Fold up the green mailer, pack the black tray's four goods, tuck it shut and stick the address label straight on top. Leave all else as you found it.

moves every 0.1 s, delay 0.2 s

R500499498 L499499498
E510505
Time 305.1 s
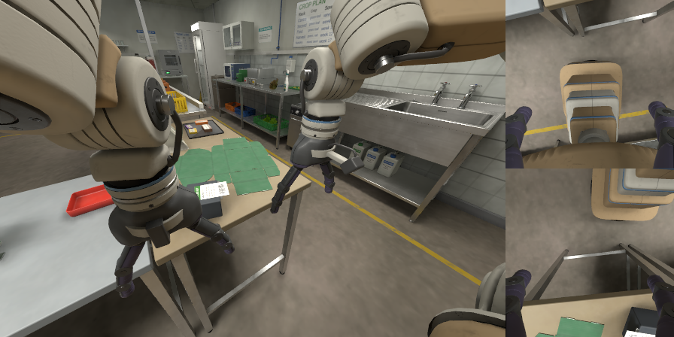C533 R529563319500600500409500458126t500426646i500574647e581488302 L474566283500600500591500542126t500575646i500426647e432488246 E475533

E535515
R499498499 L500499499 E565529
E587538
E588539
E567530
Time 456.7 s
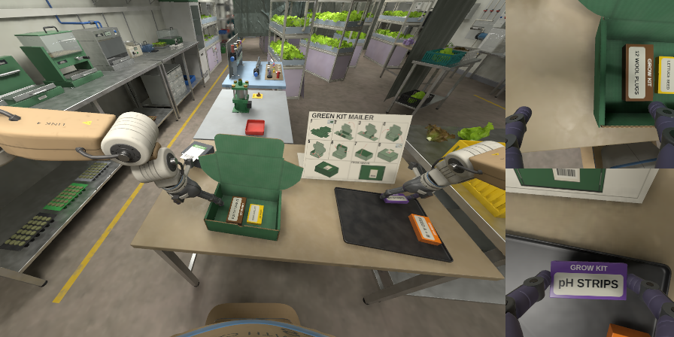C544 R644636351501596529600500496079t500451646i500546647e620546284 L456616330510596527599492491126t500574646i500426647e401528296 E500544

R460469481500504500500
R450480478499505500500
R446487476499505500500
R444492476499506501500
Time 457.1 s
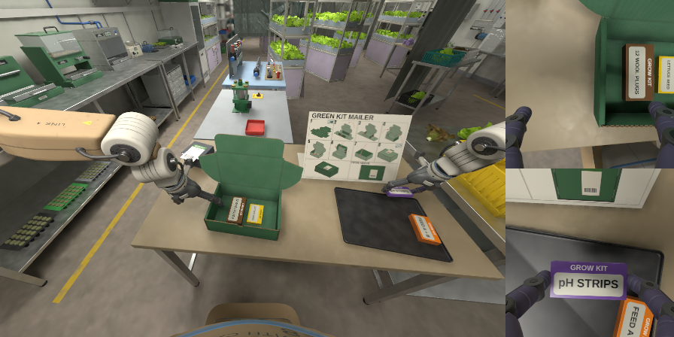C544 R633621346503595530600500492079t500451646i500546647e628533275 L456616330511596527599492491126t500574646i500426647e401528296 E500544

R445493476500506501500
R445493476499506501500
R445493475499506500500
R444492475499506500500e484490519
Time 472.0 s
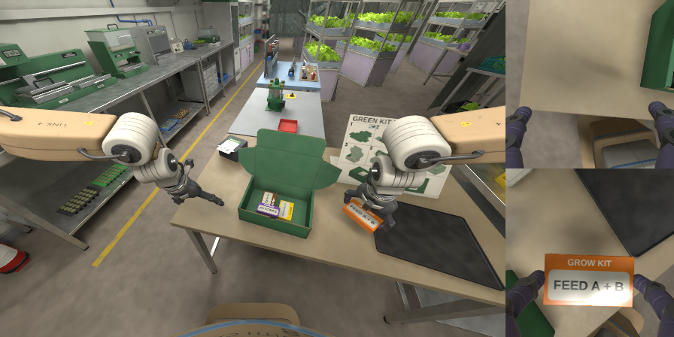C544 R584615320524596517560500420094t500444646i500554647e610520289 L456616330510596527599492491126t500574646i500426647e402529296 E500544

R447497520500485501500
R448498523500485501500
R450499524500486500500
R449498526501486500500
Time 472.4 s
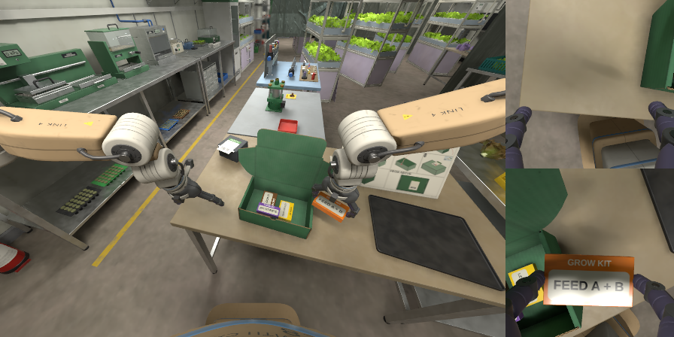C544 R562614328519596522576500435094t500444646i500554647e592517297 L456616330511596527599492491126t500574646i500426647e402529296 E500544

R450498526501486501500
R449498527501486501500
R451500527501487501500
R451504526501487501500
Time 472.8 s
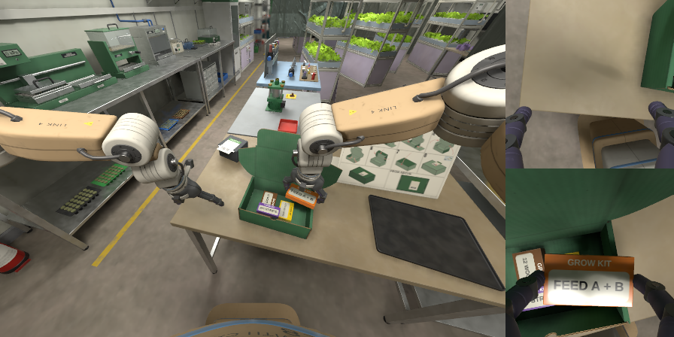C544 R541614339514596525588499452094t500444646i500554647e574520301 L456616330511596527599492491126t500574646i500426647e402529296 E500544

R459514522501488500500
R472529516501492500500
R485539509501495501500e480541500
R496540503
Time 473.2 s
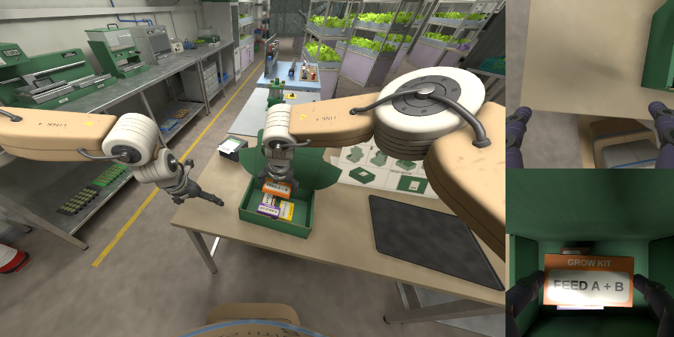C544 R522618349510596527595499468094t500443646i500554647e555526300 L457616330511596527599491491126t500574646i500426647e402529296 E500544

R502534500
R503526499e496527499
R502517498
hold
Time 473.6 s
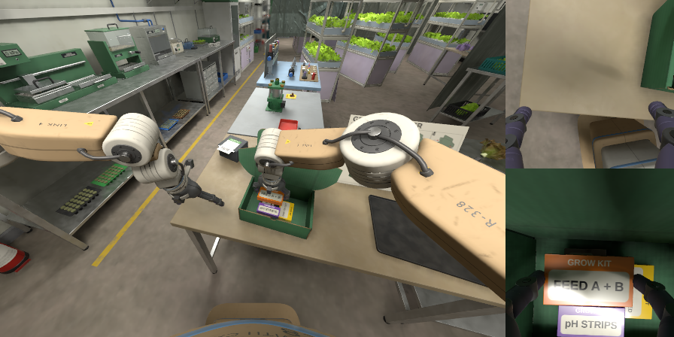C544 R519634351509596527596500470094t500444646i500554647e549540300 L457616330511596527599491491126t500574646i500426647e402529296 E500544

hold
hold
Rt500507501i500489501 Lt500495500i500506500
R502498498t500502500i500496500 L502497500500499499500t500487500i500512500
R503487495t500499500i500501500 L505491506498496495500t500487500i500512500
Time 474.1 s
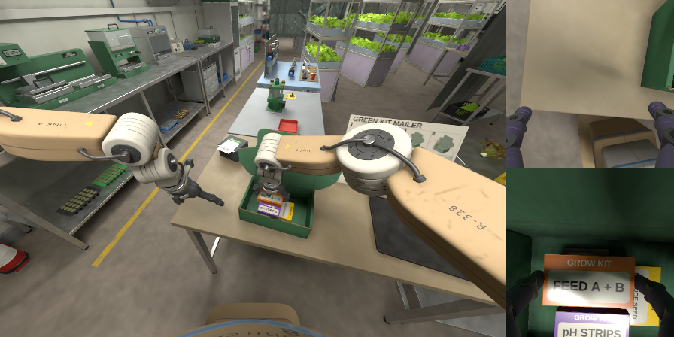C544 R519636351508596528596500470094t500444646i500554646e549544300 L457616330511596527599491491126t500574646i500426647e402529296 E500544

R504472492t500497500i500503500 L509485512496492491500t500490500i500511500
R507457489500501501500t500495500i500505500 L512481515495489489500t500493500i500511500
R512450486500502502500t500495500i500506500 L513480516495488488500t500495500i500511500
R523451483499504506500t500497500 L513480517494488488500t500496500i500511500
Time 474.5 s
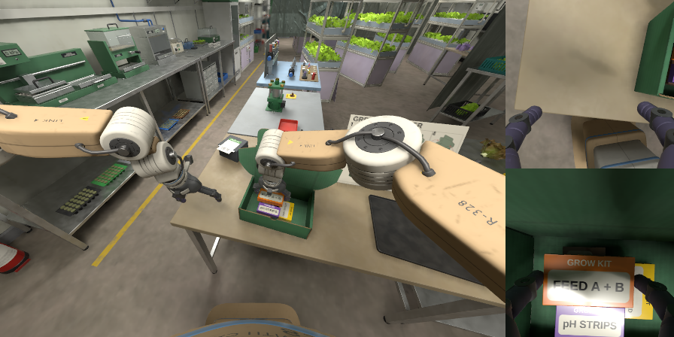C544 R519632350508596528596500470098t500441646i500556646e552539300 L458613332515596525599485497105t500561646i500439647e401528295 E500544

R533458481497506511500i500502500 L512480517494489488500t500495500i500511500
R541467481496509514500t500501500 L513480517495489488500t500493500i500511500
R546472480496510516500 L513480517495488487500t500492500i500511500
R547475480496510517500 L512481516495488487500t500491500i500512500
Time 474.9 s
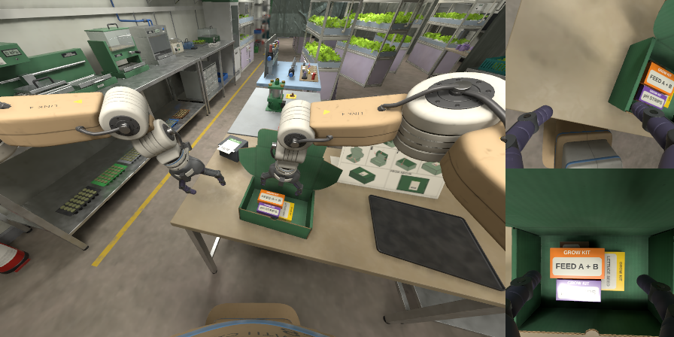C544 R527614344502596527594508466108t500437646i500561646e570526302 L463606339528594520594469515086t500555646i500452647e401528295 E500544

R547477480496510517500 L512481516495488488500t500492500i500512500
R546477480496510517500 L511481516495489488500t500492500i500512500
R546477480495510517500 L510481516495489487500t500493500i500512500
R546477480495510517500 L507481515495488487500t500489500i500506500
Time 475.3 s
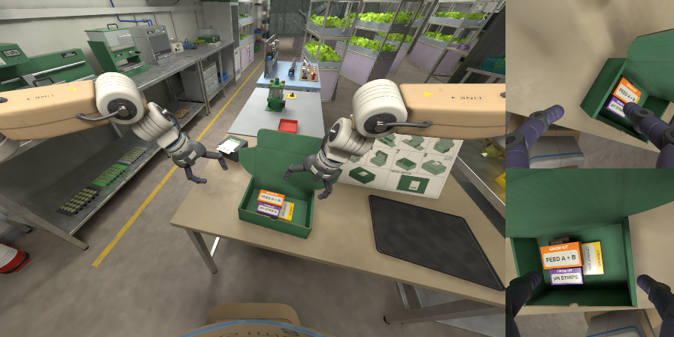C544 R544603337483596524584527453107t500438646i500561646e602523295 L468598347541589519583455533063t500544646i500465647e401528295 E500544

R545477481496510517500 L504481514494488488500t500488500i500505500
R541477488496510517500 L500481513494488488500t500488500
R535478497496509517500 L498482512495488487500t500498500i500505499
R526477512496509517500 L494482512495488487500t500493498i500515496
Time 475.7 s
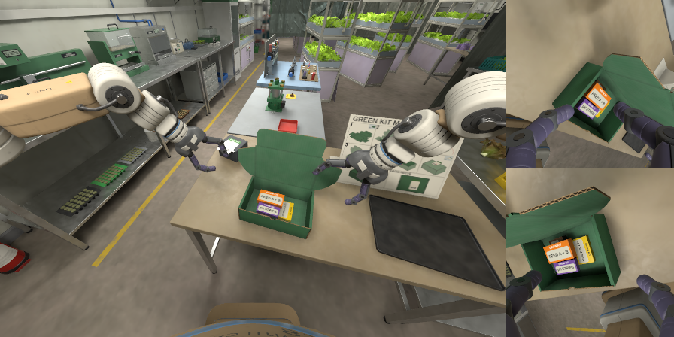C544 R562594329464590523568542440107t500438646i500561646e627526276 L472591354552583520568445549041t500533646i500475647e401529296 E500544

R518478525497510516500 L492482512495489487500t500497499i500504499
R511477536497510516500 L490482511494489487500t500490498i500510497
R507479541497510516500 L489482510495489488500t500499501i500492502
R505478543497510516500 L488481509495488488500
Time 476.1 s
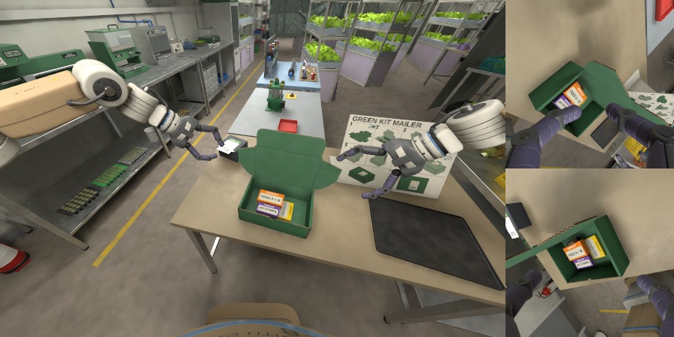C544 R573585334446581525548553430107t500438646i500561646e634529266 L470583359563574523548439563024t500525645i500485645e398532295 E500544

R505478543497510517500 L487482509495488488500
R505477543497510517500 L487482509494488487500
R505479542498510516500 L488482509494489487500i500499500
R505481538498509514500 L488481509495489487500
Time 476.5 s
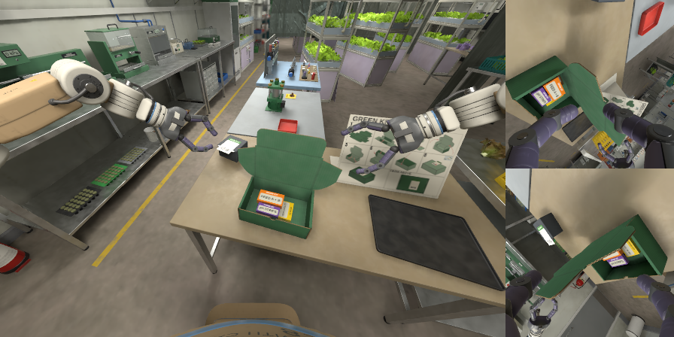C544 R576576351432568529525558422107t500438646i500561646e629529274 L466576364571565529526438574028t500523646i500478646e393534292 E500544

R504484531498508511500 L489482508495490489500
R503489518500505507500 L492489504497493493500
R501494506 L497495500
L500498498
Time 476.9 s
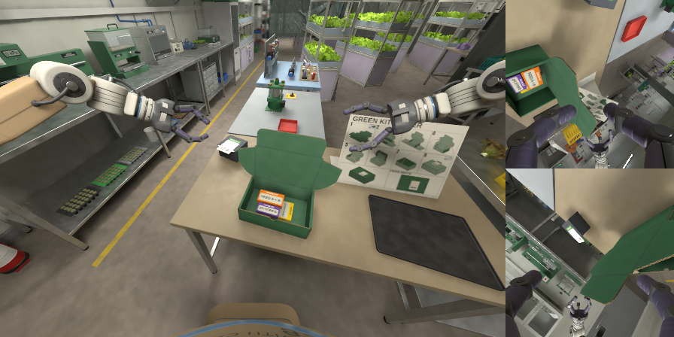C544 R578569367424555535503557418107t500438646i500561646e619528284 L462569368576555536503442581030t500524646i500477647e389536290 E500544

hold
hold
hold
R498499497
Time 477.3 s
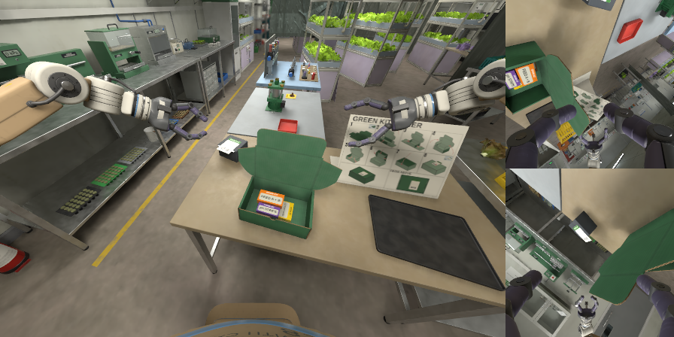C544 R578568369423552537500558418107t500438646i500561646e618529285 L461568369576553537500443582030t500524646i500477647e389537289 E500544

R497499497
R497499497
hold
hold
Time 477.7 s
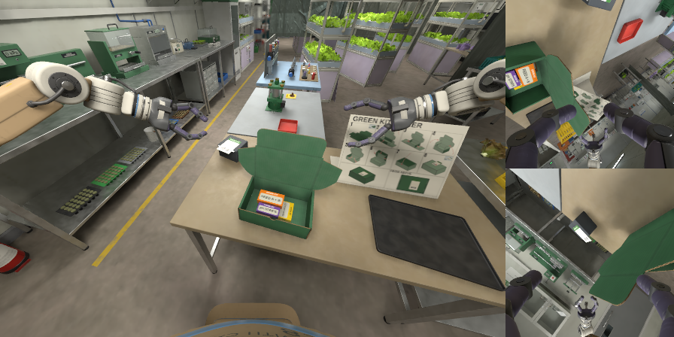C544 R578568369423552537500558418107t500438646i500561646e618529285 L461568369576553537500442582030t500524646i500477647e389537289 E500544

hold
B499502494
B496507479
B493514461
B491519446
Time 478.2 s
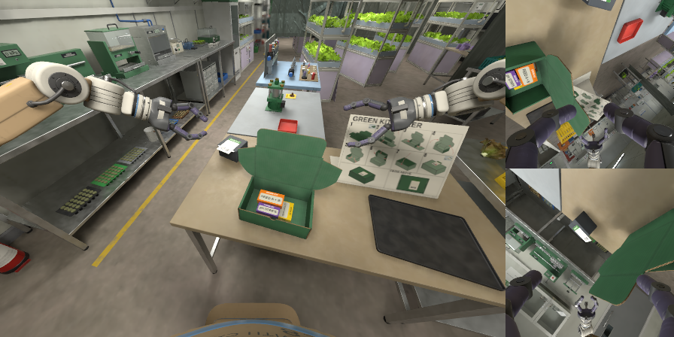C544 R578568369423552537500558418107t500438646i500561646e618529285 L461568369576553537500443582030t500524646i500477647e389537289 E500544

B490522436
B489523432
B490522437
R498500499499500500500 B491518447
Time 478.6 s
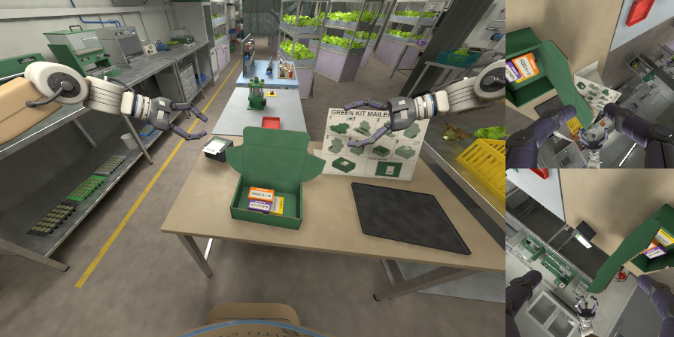C544 R578568369423552537500558418107t500438646i500561646e619529285 L461568369576553537500442582030t500524646i500477647e388537289 E500544

B494513462
B497507481
R500499498
hold
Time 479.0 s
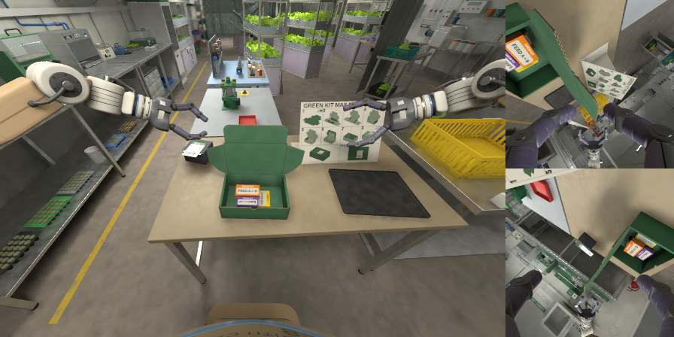C544 R578568370423553536500557418107t500438646i500561646e618529286 L461568369576553537500443582030t500524646i500477647e389537290 E500544

hold
hold
hold
hold
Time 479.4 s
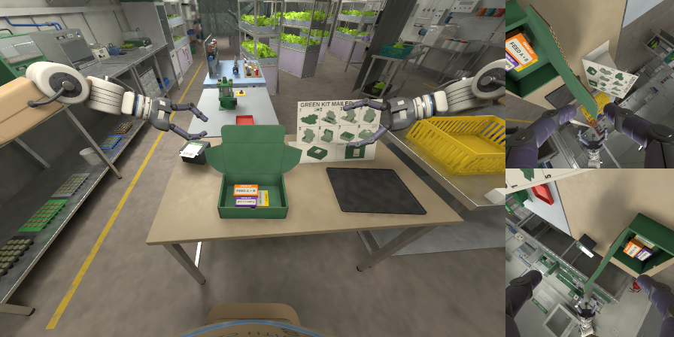C544 R578568369423553536500557418107t500438646i500561646e618529285 L461568369576553537500443582030t500524646i500477647e389537289 E500544

hold
hold
R488499498t500510500i500490500 L504499498t500498500i500502500
R475499497t500512500i500488500 L509499498t500494499i500508498
R465499497i500488500 L512499498t500497499i500504499
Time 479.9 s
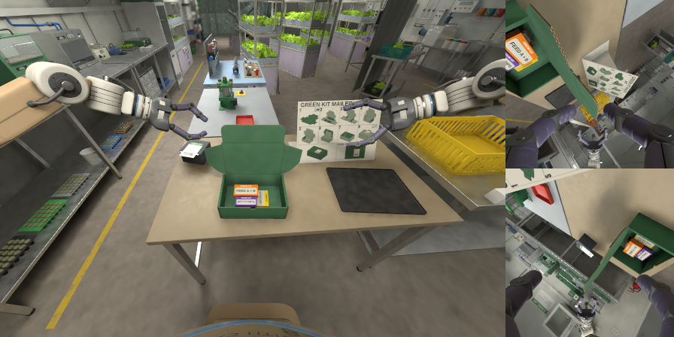C544 R578568369423553536500557418107t500438646i500561646e618529285 L461568369576553537500443582030t500524646i500477647e389537289 E500544

R462498497t500506500i500488500 L513500498t500494498i500510497
R459498497t500504500i500488500 L513503500501500499500t500502501i500497501
R457498497501500500500t500504500i500488500 L513505502502500499500
R457498498t500506500i500488500 L512506503502500500500
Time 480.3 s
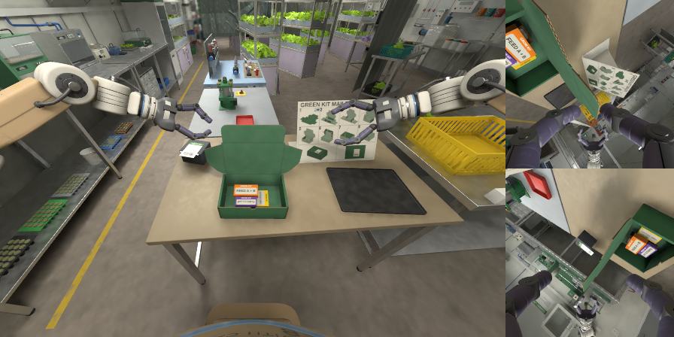C544 R566568369423553536500557418082t500450646i500548646e619532285 L465568369576553537500442582020t500519645i500483645e390537291 E500544

R458499498t500508500i500488500 L511505503502500500500
R458499498t500509500i500488500 L510505503
R459500499501501500500t500511500i500488500 L509505503501500500500
R461504501502501500500t500512500i500490500 L508505502501500500500
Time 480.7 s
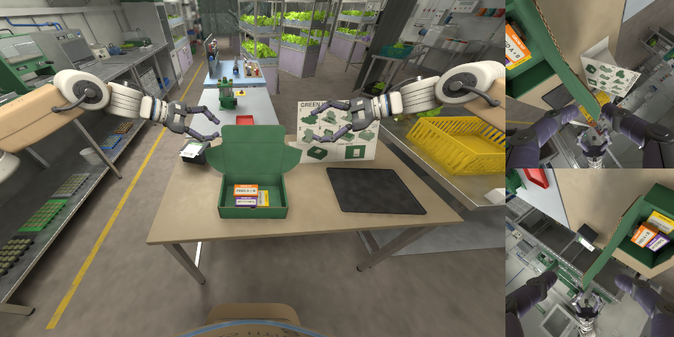C544 R548568369423553536501557418061t500456646i500534647e616535287 L471571370577552538500441580025t500521646i500480646e393539292 E500544

R467508504502500500500t500512500i500495500 L507505502502500500500
R475511506503500500500t500512500i500497500 L507504502
R479512507503500500500t500502500i500495499 L507503501
R484511506503500501500t500504499i500490498 L506502501501500500500
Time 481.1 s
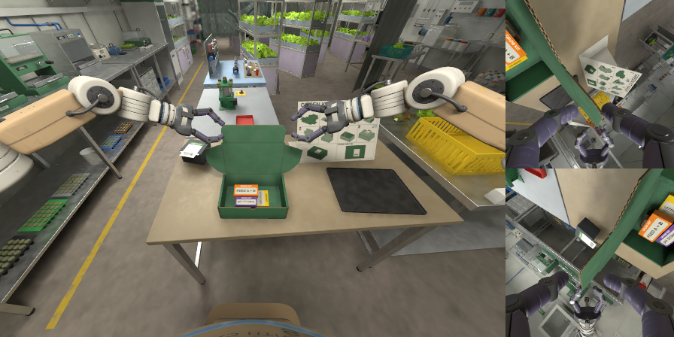C544 R533570370424552538500559419036t500470646i500523647e611538292 L474573372577551539500439579025t500521646i500479646e396541294 E500544

R486507505t500501500i500498500 L505502500
R492504502t500506499i500496499 L503501499
Rt500502500i500505501
hold
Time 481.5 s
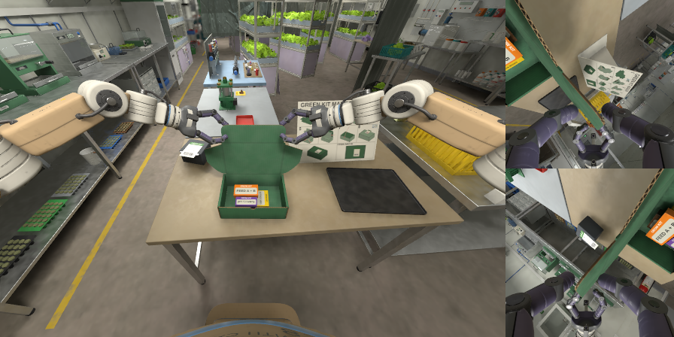C544 R526575373423550539500561421024t500476646i500516645e606541295 L477575373577551539500438579025t500521646i500479646e398542295 E500544

Rt500500501
hold
hold
R501498499
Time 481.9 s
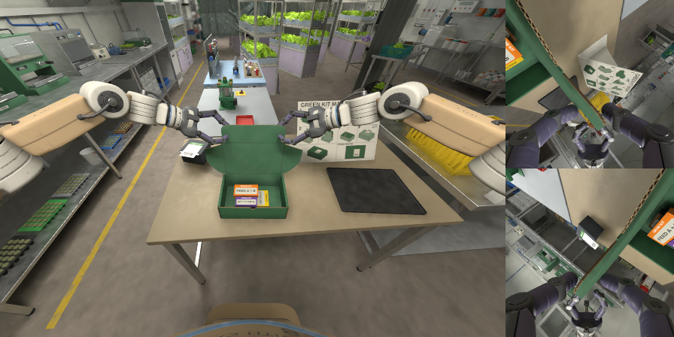C544 R525575373423550540500562421026t500478646i500521646e605541295 L477575373577551539500438579025t500521646i500479646e398542295 E500544

R502498499
hold
hold
hold
Rt500506500i500496500 Lt500494500i500504500
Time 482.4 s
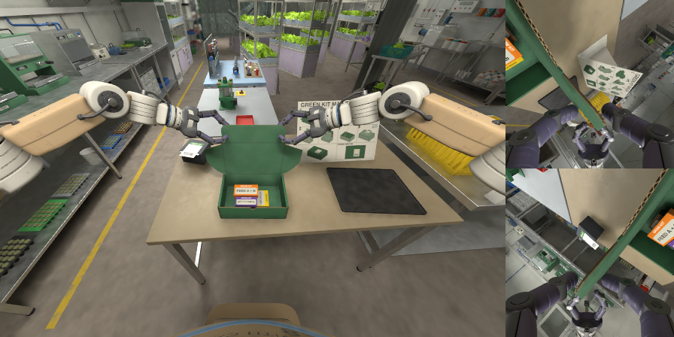C544 R525575373423550540500562421025t500479646i500521646e605541295 L477575373577551539500438579025t500521646i500479646e398542295 E500544

hold
Rt500506500i500496500 Lt500494500i500505500
Rt500506500i500496500 Lt500494500i500505500
Rt500506500i500496500 Lt500494500i500505500
Rt500506500i500496500 Lt500494500i500505500
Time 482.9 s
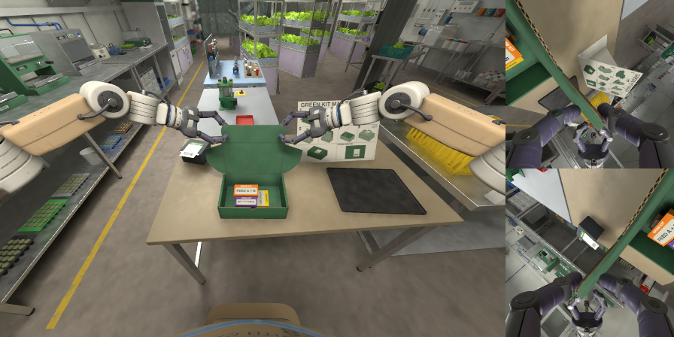C544 R525575373423550540500562421017t500484646i500517646e605541295 L477575373577551539500438579016t500516646i500483646e398542295 E500544

Rt500506500i500495500 Lt500494500i500505500
Rt500506500i500496500 Lt500494500i500505500
Rt500502499i500499500 Lt500496498i500505498
Rt500507496i500491496 Lt500491495i500515493
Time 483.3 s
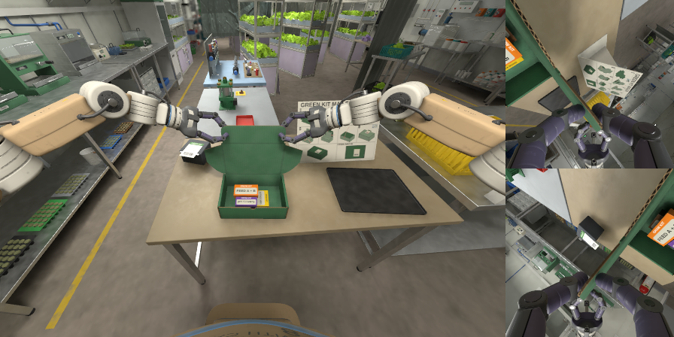C544 R525575373423550540500562421006t500491647i500513647e605541295 L477575373577551539500438579006t500510647i500487647e398542295 E500544

Rt500512493i500482491 Lt500486491i500523487
Rt500516492i500476488 Lt500485491i500524487
Lt500485492i500524488
Lt500486493
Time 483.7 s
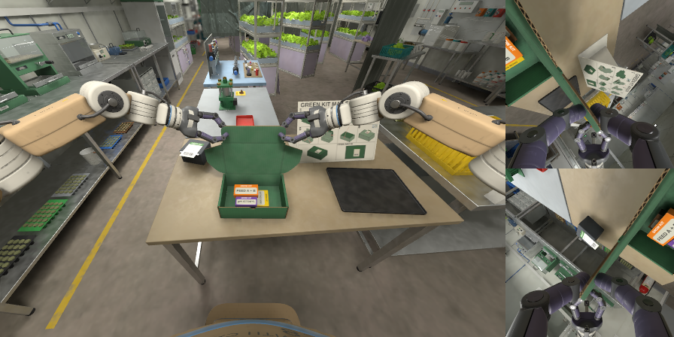C544 R525575373423550539500562421002t500493646i500512646e605541295 L477575373577551539500438579002t500507646i500489646e398542295 E500544

hold
L499498499
hold
hold
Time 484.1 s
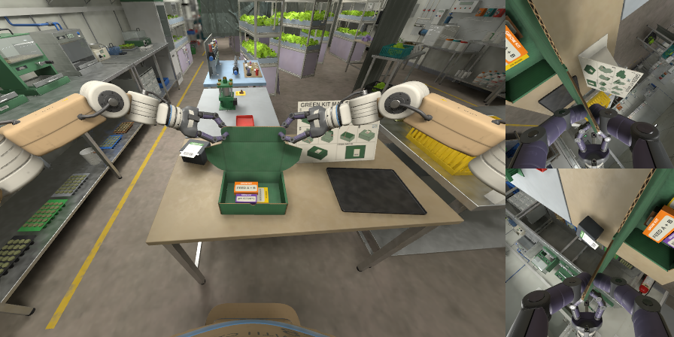C544 R525575373423550539500561421000t500495645i500511646e605541295 L477575373577551539500439579000t500507645i500490646e398542295 E500544

R500499494504500499500 L499499494504499500500
R500501485510501499500 L499500486510499500500
R500503478515501499500 L500503478515500500500
R500507474518500500500 L500506473518500500500
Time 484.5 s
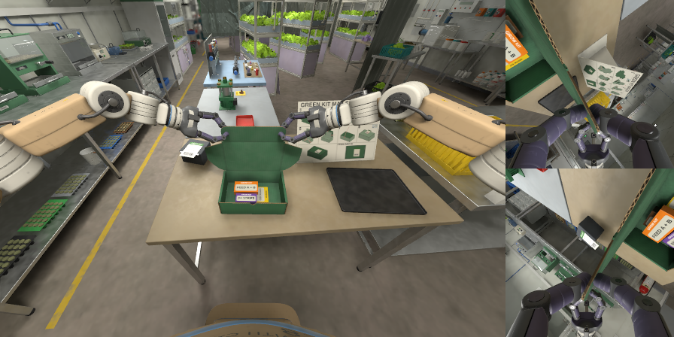C544 R525575373423550540500563422000t500495645i500511646e606541294 L477575373577550540500437578000t500507645i500490646e397543294 E500544

R500510474520499500500 L500509474520500499500
R500514476520500501500 L500513476520501499500
R500518479520500500500 L500517479520501500500
R500523482520500500500 L500522482520500500500
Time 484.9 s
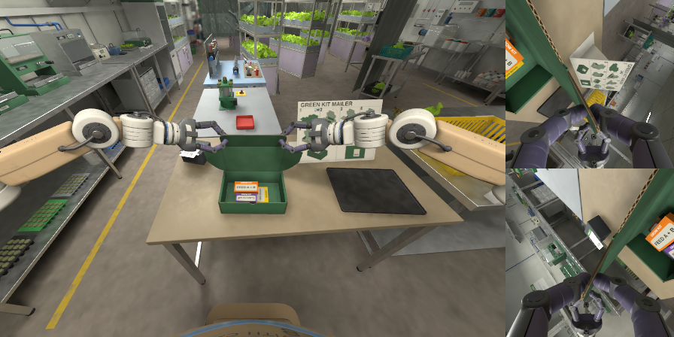C544 R525578364424540551500579439000t500494645i500511646e617550287 L477578365576540551500421561000t500507645i500490646e387552286 E500544

R500526487520500500500 L500525486519500500500
R500527491519500500500 L500526490519500499500
R501525494520500500500 L500525494520500499500
R501523497520500500500 L500523497520500500500
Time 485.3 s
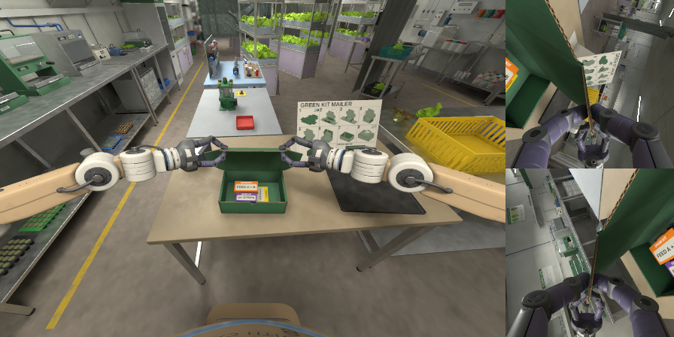C544 R525585358424524560500593463000t500495645i500508645e621561280 L477585358577524560500407537000t500506645i500493645e382562279 E500544

R501521501520501500500 L500520500520500500500
R501518504520501500500 L500518503520500500500
R501517506520501499500 L500516505520500500500
R500514506520500499500 L500514506520499500500
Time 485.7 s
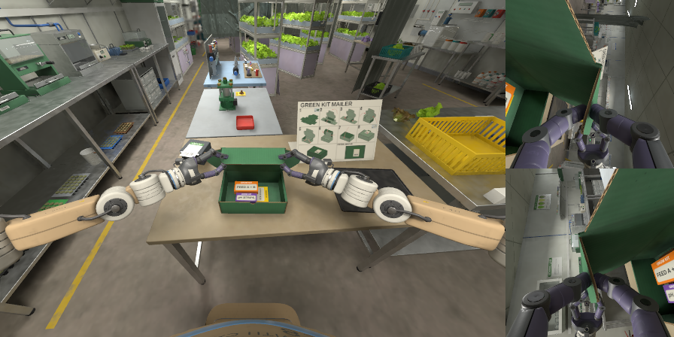C544 R525592357423506564500599490000t500495645i500509646e619572275 L477592357577506564500401510000t500506645i500492646e384573274 E500544

R500511505519500500500 L500511505518499500500
R500509504517500500500 L500509503516500500500
R500506502512501500500 L500506502512500500500
L500504501506500500500
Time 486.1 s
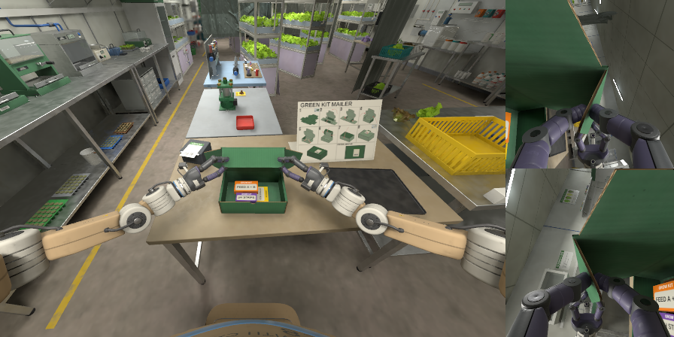C544 R525597359423488563500598518000t500495645i500509646e612581275 L477597360576488564500402483000t500506645i500492646e391582274 E500544

L500502499
R500502499
hold
hold
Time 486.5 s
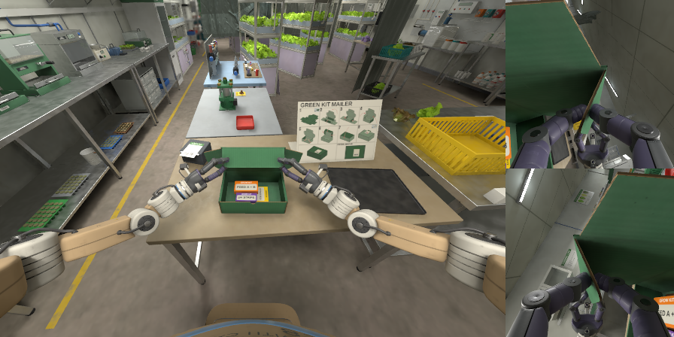C544 R525598360424481562500596529000t500495645i500509646e608584275 L477598360576481562500404471000t500506645i500492646e395585274 E500544

R501502499t500507497i500489495 L499502499t500493497i500511494
Rt500501500i500499500 L499502498t500499500i500501500
R502502498t500498500i500502500 Lt500502500i500498500
R502501498t500496500i500504500 L498501498t500504500i500496500
R502500498t500489499i500511500 Lt500510499i500489499
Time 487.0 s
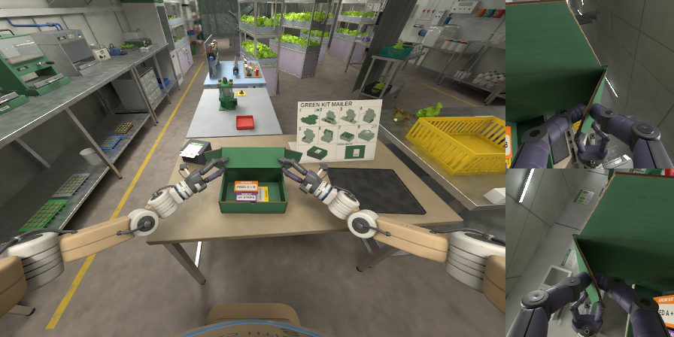C544 R525598360424481562500596528001t500493646i500510646e608584275 L477598360576481562500404471001t500508646i500491647e395585274 E500544

R503499496t500486499 L497499496t500513499i500489500
R512500488t500487499i500507500 L488499488t500512499
R521500481499500500500t500491499i500503500 L478500481499500500500t500508500
R525498480494500502500 L474498481493499498500
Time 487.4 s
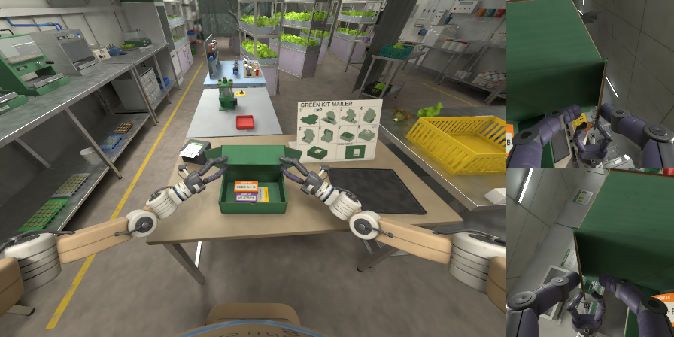C544 R527599359424482562500596528024t500479646i500519646e609584274 L476599359576482562500404472023t500521646i500482646e394585273 E500544

R523495486487501505500t500501500 L476497487486499495500t500499500
R518495495483502506500t500505501e518485493 L483495495483499494500t500496500
R513496501481502506500 L487495500481499494500
R509495504481501506500 L491495503481498494500
